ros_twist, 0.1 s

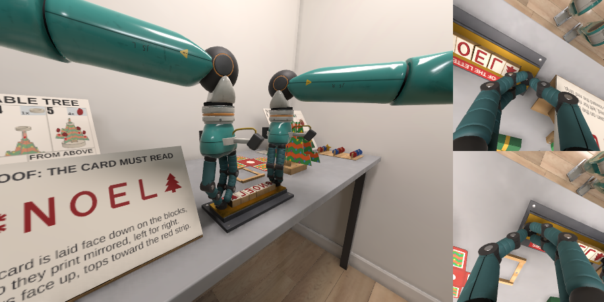R 551 -243 52, 0 0 -100, -77 64 0, 3, tips 0 -10 145, 12 10 147, -12 9 147. L 471 -68 52, 0 -1 -100, -76 65 -1, 3, tips 0 10 145, 12 -9 147, -12 -11 147. Base. Camera 189 -20 206, 96 -21 -21, -21 -98 0

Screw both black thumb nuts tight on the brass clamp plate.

right_twist: {linear: {x: 0.004, y: 0.005, z: 0.015}, angular: {x: 0.00, y: 0.02, z: 1.83}}
right_gripper: {position: 0.003}
right_thumb: {thumb_x: 0.000, thumb_y: 0.000, thumb_z: 0.000}
right_index: {index_x: 0.000, index_y: 0.000, index_z: 0.000}
right_middle: {middle_x: 0.000, middle_y: 0.000, middle_z: 0.000}
left_twist: {linear: {x: -0.005, y: -0.006, z: 0.003}, angular: {x: 0.08, y: 0.01, z: 1.83}}
left_gripper: {position: 0.003}
left_thumb: {thumb_x: 0.000, thumb_y: 0.000, thumb_z: 0.000}
left_index: {index_x: 0.000, index_y: 0.000, index_z: 0.000}
left_middle: {middle_x: 0.000, middle_y: 0.000, middle_z: 0.000}
cmd_vel: {linear: {x: 0.000, y: 0.000}, angular: {z: 0.00}}
